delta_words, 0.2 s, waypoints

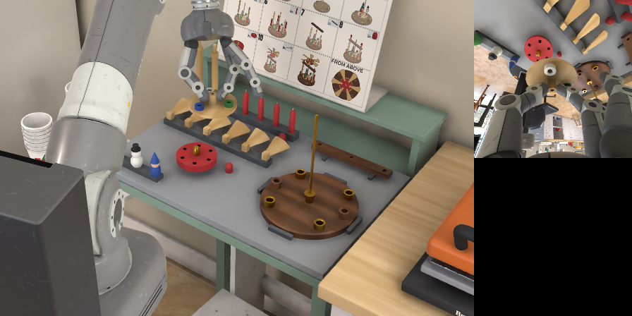R -38 882 1444, 10 91 -39, 99 -7 8, 11, tips 0 -20 176, 30 94 176, 0 14 178, -30 94 176. Camera 1095, 1 59 81, 100 -2 0

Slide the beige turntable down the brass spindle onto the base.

R right 17 up 12 near 12 cw 9 close 11t500511496i500500500m500483492r500500500
